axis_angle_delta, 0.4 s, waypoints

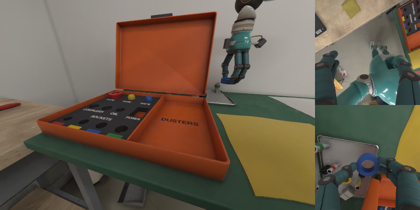R 292 -560 1009, 0 -1 -100, -69 73 -1, 45, tips 0 -31 145, 12 30 146, -12 32 146. L 290 234 1353, 0 0 -100, 0 -100 0, 126, tips 0 75 145, 12 -74 147, -12 -74 147. Base. Head -43 23. Camera 176 -63 1071, 67 -63 -39, -68 -73 0

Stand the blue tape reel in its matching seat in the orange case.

right position: -5.1 7.6 0.1; rotation: 0.02 -0.01 -1.00 13.6; gripper: 3.0; thumb: 0.0 1.4 -0.4; index: 0.0 -1.0 -0.2; middle: 0.0 -1.2 -0.3
left position: 0.0 0.0 0.0
base: 0.0 0.0 0.0
